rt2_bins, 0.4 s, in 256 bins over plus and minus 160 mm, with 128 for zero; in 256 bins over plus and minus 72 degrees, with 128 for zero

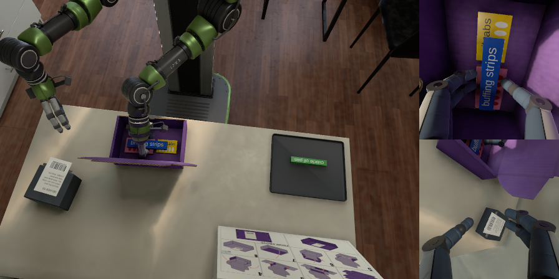R 512 -287 161, 58 40 -71, 59 39 71, 55, tips 0 -36 145, 12 35 147, -12 36 147. L 497 -50 33, 0 1 -100, 100 7 0, 41, tips 0 29 145, 12 -29 146, -12 -29 146. Base. Camera 879 194 1034, -39 -3 -92, -12 99 2

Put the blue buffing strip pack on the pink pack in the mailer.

0 128 128 128 128 128 128 144 128 128 128 128 128 128 128 128 128 128 128 130 128 128 128 175 128 127 128 128 129 128 128 129 128 128 128 128
